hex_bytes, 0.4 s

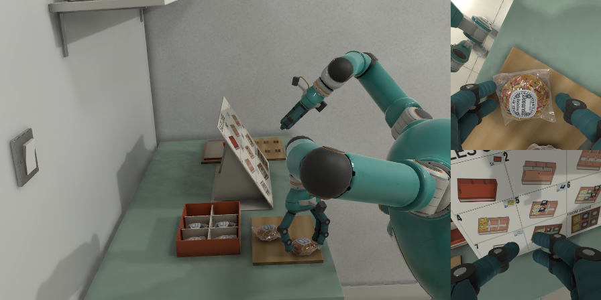R 159 440 1632, -67 71 23, 34 1 94, 15, tips 0 -16 145, 12 16 147, -12 15 147. L 153 632 1224, 0 100 0, -90 0 -43, 67, tips 0 43 145, 12 -42 147, -12 -41 147. Base. Camera 671, -2 30 95, 100 6 0

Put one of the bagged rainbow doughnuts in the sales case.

800800800800800800E208008008008008008008008008008008018618008008007FC8007CE80180083D803800838800800800800
